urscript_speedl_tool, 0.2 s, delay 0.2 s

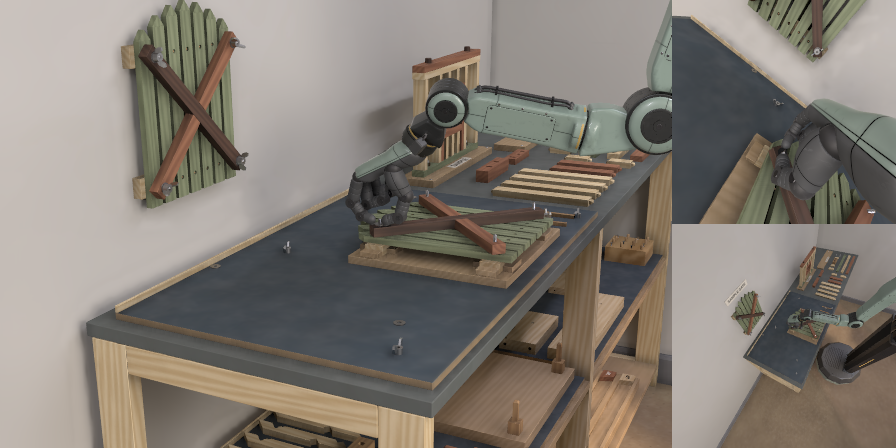R 69 505 1628, 0 100 0, -87 0 49, 4, tips 23 39 129, 25 70 131, 8 54 76, -13 51 68. Base. Camera 580, -1 29 96, 100 2 0

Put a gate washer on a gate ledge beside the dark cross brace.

speedl(in_tool([0.000, 0.000, 0.000, 0.00, 0.00, 0.00]), a=5)
rq_move(255)
set_thumb([0.000, -0.011, 0.004])
set_index([-0.003, 0.007, 0.004])
set_middle([0.000, 0.000, 0.000])
set_ring([0.000, 0.000, 0.000])
set_base([0.000, 0.000, 0.00])
